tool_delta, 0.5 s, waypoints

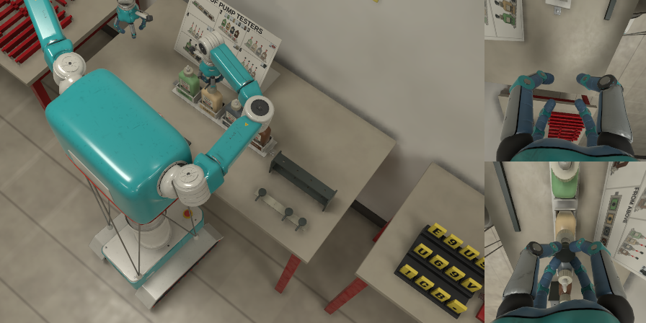R -41 1592 1066, -1 100 1, 99 0 12, 22, tips 0 -16 123, 17 0 122, 0 19 123, -18 0 122. L -333 1519 1230, -1 100 0, 29 0 -96, 50, tips 0 31 123, 31 0 123, 0 -32 123, -32 0 123. Base. Camera 1796, 4 91 42, 100 -4 0

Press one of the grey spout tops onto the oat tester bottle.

R500500514499499499486t500526484i468500477m499464475r533500476 L500500500t500500500i500500500m500500500r499500500 B500500500
